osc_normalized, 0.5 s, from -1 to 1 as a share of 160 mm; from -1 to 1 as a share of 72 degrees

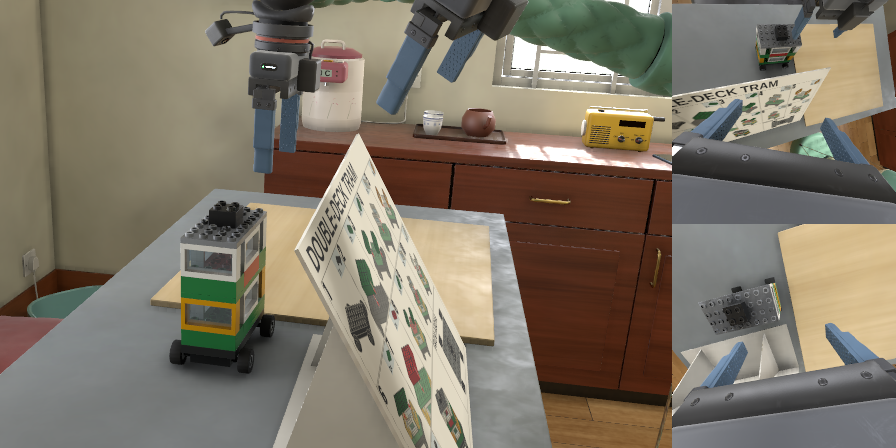R 906 97 233, 3 -1 -100, -33 -94 0, 110. L 789 304 349, 26 -43 -87, -67 -73 16, 110. Base. Camera 997 1031 440, -17 -94 -30, -99 16 5

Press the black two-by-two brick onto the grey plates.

[-0.283, -0.249, 0.025, 0.000, 0.000, 0.000, -0.99, -0.001, 0.002, 0.000, 0.000, 0.000, 0.000, -1.00, 0.000, 0.000, 0.001]
